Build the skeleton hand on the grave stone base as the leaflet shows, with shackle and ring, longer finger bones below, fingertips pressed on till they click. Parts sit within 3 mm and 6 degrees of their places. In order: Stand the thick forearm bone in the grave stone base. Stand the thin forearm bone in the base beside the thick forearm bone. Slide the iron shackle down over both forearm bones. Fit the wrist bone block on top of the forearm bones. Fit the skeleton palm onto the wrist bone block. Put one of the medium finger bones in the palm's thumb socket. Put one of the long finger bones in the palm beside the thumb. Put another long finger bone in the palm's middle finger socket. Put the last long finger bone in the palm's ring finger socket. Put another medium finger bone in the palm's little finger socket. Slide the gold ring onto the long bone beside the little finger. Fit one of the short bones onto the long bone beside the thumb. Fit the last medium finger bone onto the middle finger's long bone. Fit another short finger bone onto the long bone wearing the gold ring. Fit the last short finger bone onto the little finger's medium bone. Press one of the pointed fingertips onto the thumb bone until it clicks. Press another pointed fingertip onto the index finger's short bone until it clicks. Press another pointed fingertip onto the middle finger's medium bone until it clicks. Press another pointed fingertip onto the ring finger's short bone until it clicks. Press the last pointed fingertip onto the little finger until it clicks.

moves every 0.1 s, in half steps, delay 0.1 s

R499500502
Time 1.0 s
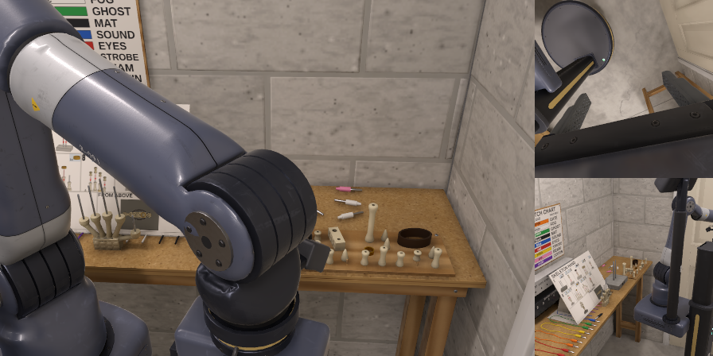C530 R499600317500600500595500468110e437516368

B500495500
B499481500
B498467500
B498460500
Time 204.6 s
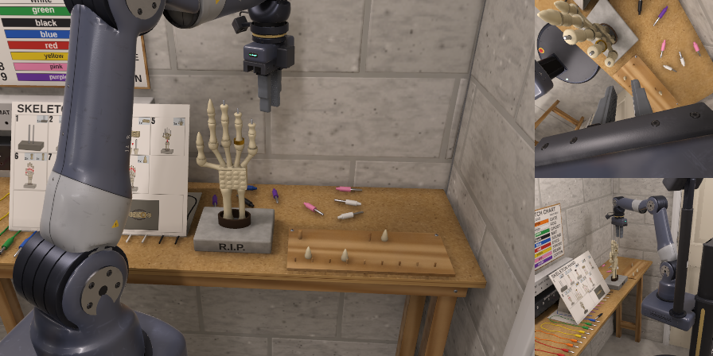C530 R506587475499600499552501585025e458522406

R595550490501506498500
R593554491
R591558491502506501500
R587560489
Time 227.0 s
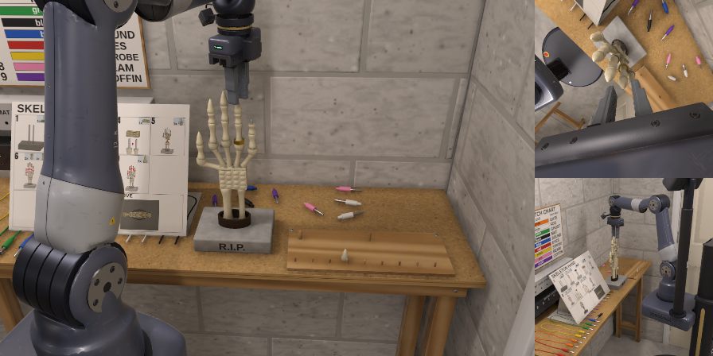C530 R488581476500600501550500587025e450518401

R556480475500510500500
R575514467500514500500
R583538461500516500500
R584556459500520500500
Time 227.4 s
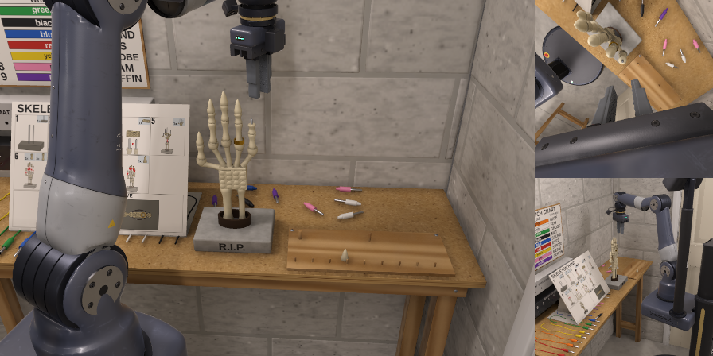C530 R500579471500600501557500582025e453519401

R579566462500522500500
R573572466498524499500
R571578468498524499500
R566582468501524498500
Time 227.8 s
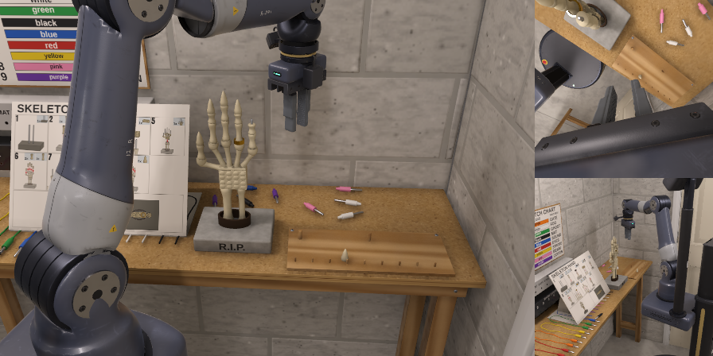C530 R517594463499600500570501572025e460521402

R561586471501524498500
R556588474501524498500
R551592476500524500500
R546596479500524500500
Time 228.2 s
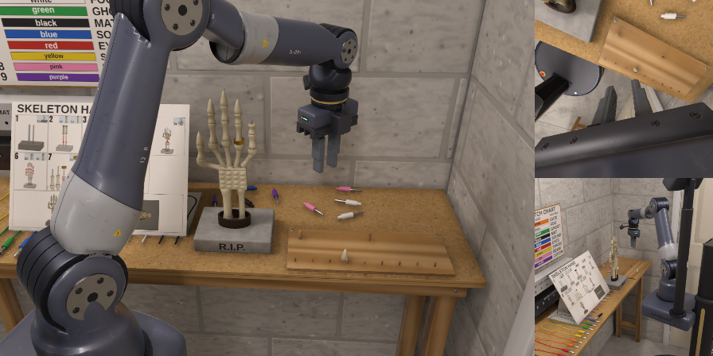C530 R529610458499600500580500560025e470525405

R541598481501524498500
R535600482501522498500
R528602486500518500500
R518596489500516500500
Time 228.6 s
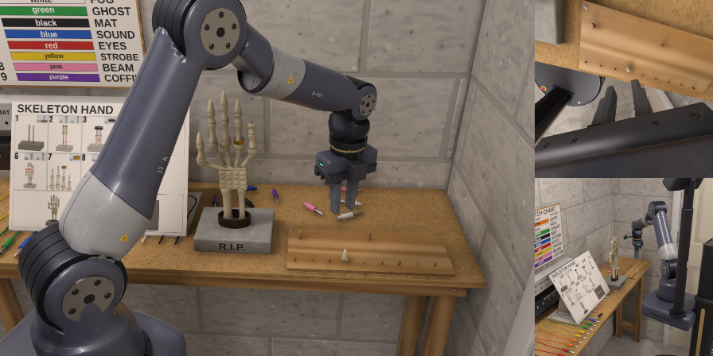C530 R539635453499600500590501543025e480532409

R513586493501512498500
R506564495501508498500
R501540498
R498518499
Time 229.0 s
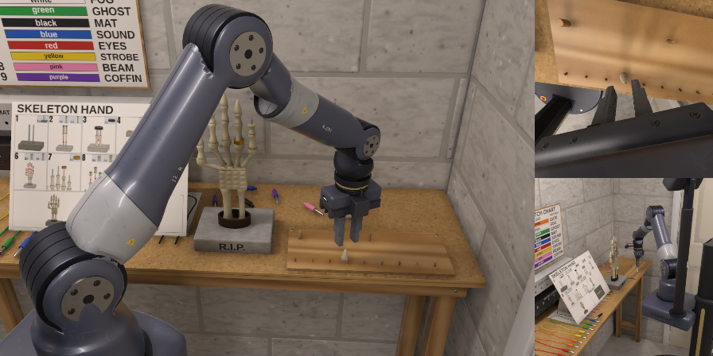C530 R542652452499600500594500535025e488540413

hold
hold
hold
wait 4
R498510499
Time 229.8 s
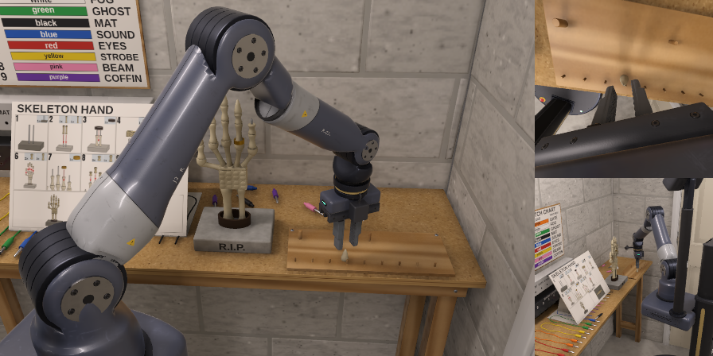C530 R542653452500600500593500536025e489541414

R498524499503500499500
R498534499
R498536499
R498530499
